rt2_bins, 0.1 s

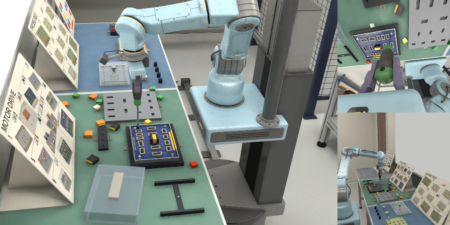R 449 266 193, -4 1 -100, 6 -100 -1, 31. Base. Camera 562 1447 852, -16 -83 -54, -99 16 4

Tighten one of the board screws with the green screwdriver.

0 128 129 128 129 128 105 254 128 128 128
